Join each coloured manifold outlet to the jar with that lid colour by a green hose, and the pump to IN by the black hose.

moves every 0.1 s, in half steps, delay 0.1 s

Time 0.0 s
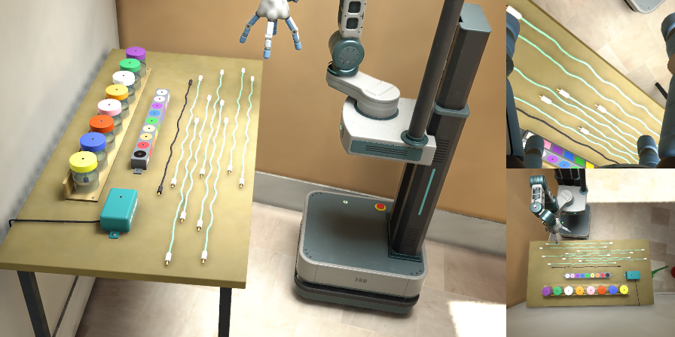C538 R528702686500600500484500401161t500407658i593500658m500593658r407500658e594646702

hold
R500496500
R500482500e500484500
R500466500e500464500
R500450500e502454500
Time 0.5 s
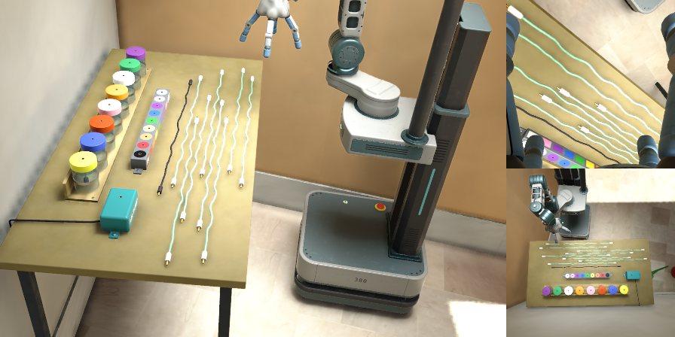C538 R528700686500600500484500401161t500407658i593500658m500593658r407500658e594645702

R500442500e508452497
R500442500e508454497
R500446500e504454500
R500450500e498454500
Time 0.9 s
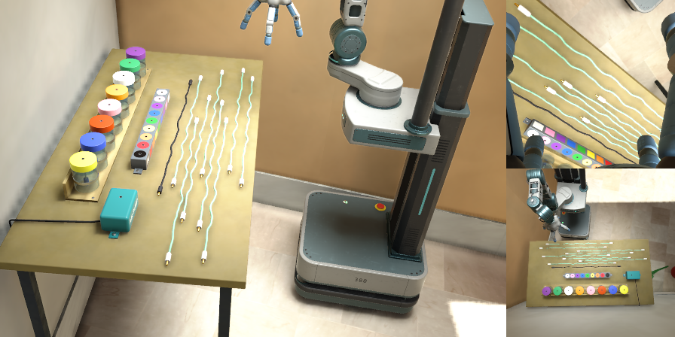C538 R528689686499600501484501401161t500407658i593500658m500593658r407500658e595635701

R500450500e496454500
R500458500e490454501
R500472500e488464503
R500490500
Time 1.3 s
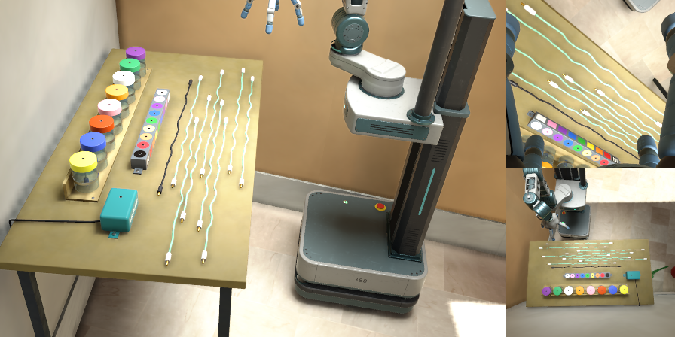C538 R528679686500600500484500401161t500407658i593500658m500593658r407500658e595625702

hold
hold
hold
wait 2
B500500501
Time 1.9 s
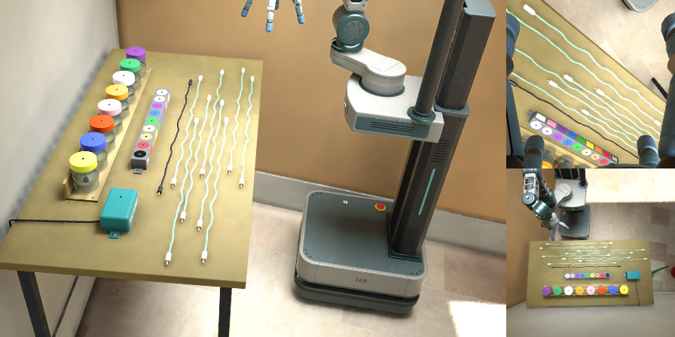C538 R528679686500600500484500401161t500407658i593500658m500593658r407500658e594623702

B500500503
B500500505
B500500507
B500500509
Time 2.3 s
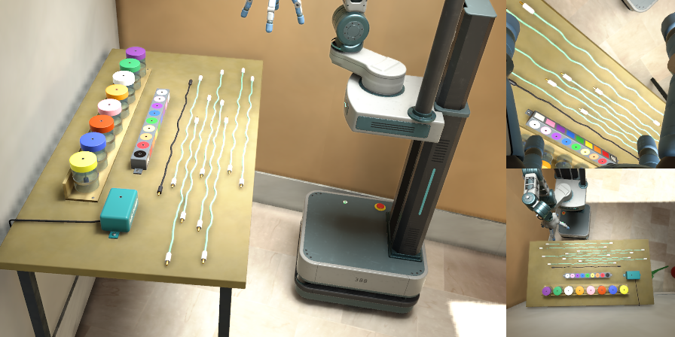C538 R528679685500600500485500401161t500407658i593500658m500593658r407500658e594623702

B500500510
B500500511
B500500512
B500500513
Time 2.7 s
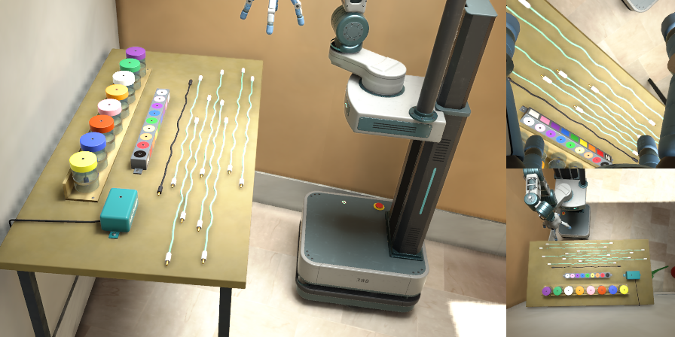C538 R528679682500600500488500401161t500407658i593500658m500593658r407500658e593623700

B500500514
B500500515
B500500516
B500500517
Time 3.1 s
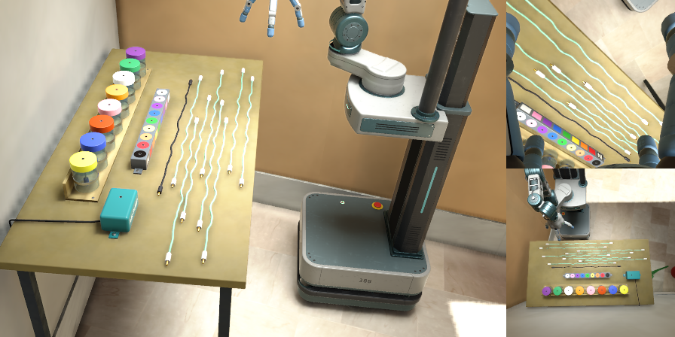C538 R528679677500600500492500400161t500407658i593500658m500593658r407500658e591623698

B500500517
B500500517
B500500517
B500500518
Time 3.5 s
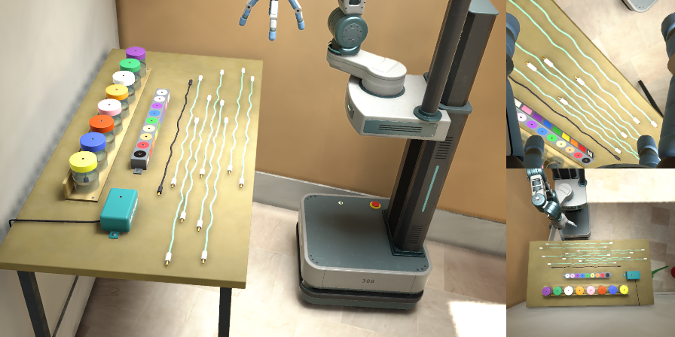C538 R527679671500600500498500400161t500407658i593500658m500593658r407500658e590623696

B500500518
B500500517
B500500516
B500500516
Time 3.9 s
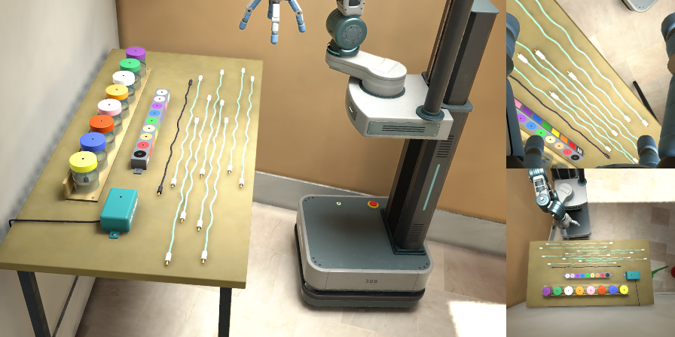C538 R527679665500600500503500400161t500407658i593500658m500593658r407500658e589623693

B500500515
B500500514
B500500513
B500500512
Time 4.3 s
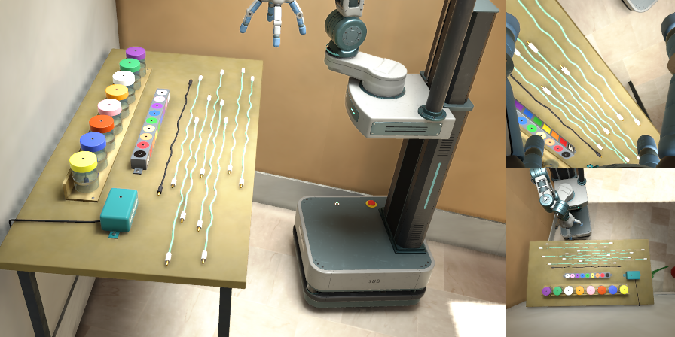C538 R528679660500600500507500400161t500407658i593500658m500593658r407500658e588623690

B500500511
B500500509
B500500508
B500500506
